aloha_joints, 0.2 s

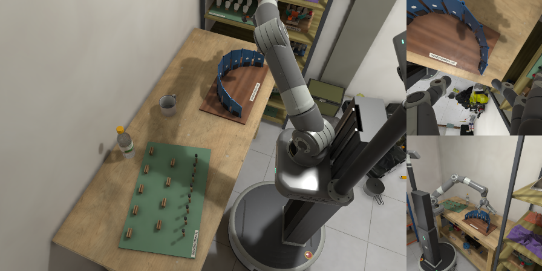R joints 39 45 -51 78 13 77 -30, 279 -630 267, 0 -13 -99, 12 -98 13, 90, tips 0 -64 176, 30 125 157, 0 50 178, -30 124 157. Torso joints 859. Base. Camera 361 697 1338, 9 -55 -83, -99 -15 0
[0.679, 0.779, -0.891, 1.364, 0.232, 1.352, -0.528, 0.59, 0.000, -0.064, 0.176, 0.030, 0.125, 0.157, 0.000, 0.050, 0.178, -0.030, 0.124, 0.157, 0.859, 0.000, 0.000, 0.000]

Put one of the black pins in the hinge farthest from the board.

[0.578, 0.694, -0.888, 1.506, 0.208, 1.275, -0.561, 0.47, 0.000, -0.055, 0.176, 0.030, 0.125, 0.157, 0.000, 0.038, 0.178, -0.030, 0.125, 0.157, 0.859, 0.000, 0.000, 0.000]
